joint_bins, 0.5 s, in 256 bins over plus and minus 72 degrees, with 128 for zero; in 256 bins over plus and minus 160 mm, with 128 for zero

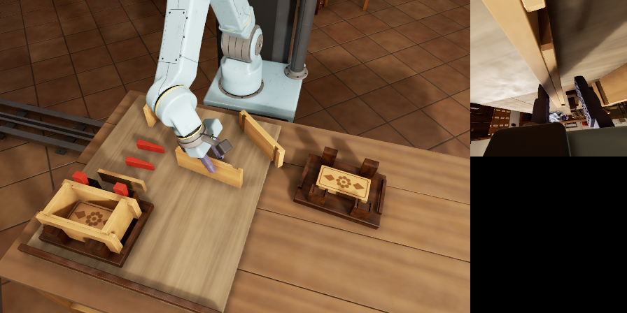R joints 8 27 6 107 16 55 61, 550 52 68, 6 41 -91, -99 17 1, 34. Torso joints 327. Camera 987 227 689, -60 -16 -78, -26 97 0

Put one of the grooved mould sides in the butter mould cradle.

128 128 128 128 128 128 128 0 128
